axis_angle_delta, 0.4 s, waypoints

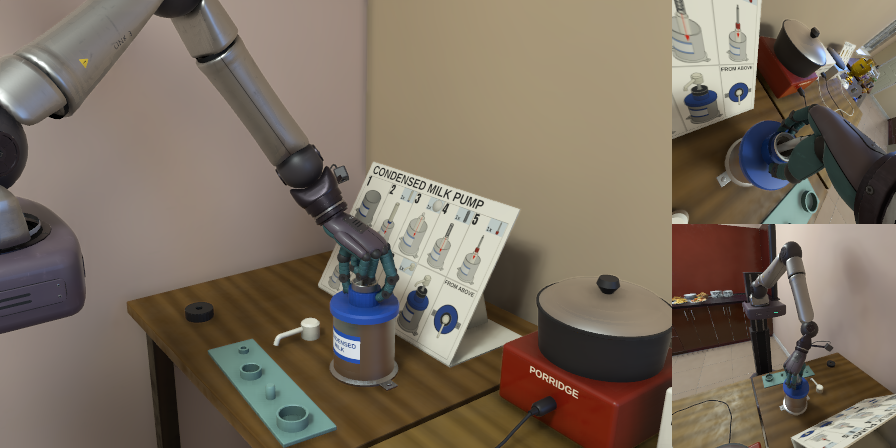R 619 2 153, 1 0 -100, 48 -87 1, 46, tips 14 13 125, 24 74 125, 5 74 125, -10 43 56, -22 42 51. Base. Camera -54 -857 644, 55 77 -33, 81 -58 0

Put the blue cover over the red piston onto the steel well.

position: -0.2 0.3 0.0; rotation: 0.01 0.00 -1.00 56.6; gripper: 3.1; thumb: 0.4 2.4 -0.4; index: -0.1 -1.1 -0.2; middle: 0.0 -1.2 -0.4; ring: 0.0 0.0 0.0; little: 0.1 -0.1 0.0
base: 0.0 0.0 0.0
